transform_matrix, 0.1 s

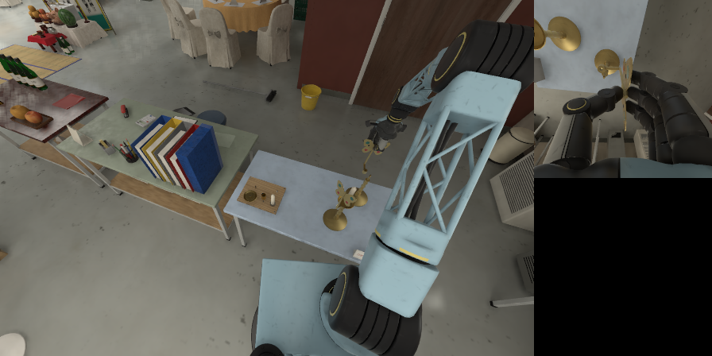R 782 -277 401, 10 -2 -99, 98 -17 10, 3, tips 0 -11 172, 30 12 176, 0 16 178, -30 12 177. Base. Camera 13 208 1133, 59 4 -81, 7 -100 0
matrix: 0.173 0.980 0.099 0.782 0.985 -0.172 -0.023 -0.277 -0.006 0.102 -0.995 0.401; gripper: 0.003; thumb: 0.000 -0.011 0.172; index: 0.030 0.012 0.176; middle: 0.000 0.016 0.178; ring: -0.030 0.012 0.177
base: 0.000 0.000 0.000

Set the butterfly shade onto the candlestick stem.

matrix: 0.173 0.980 0.098 0.781 0.985 -0.172 -0.023 -0.287 -0.005 0.101 -0.995 0.401; gripper: 0.000; thumb: 0.000 0.007 0.163; index: 0.030 0.002 0.173; middle: 0.000 -0.001 0.170; ring: -0.030 0.003 0.173
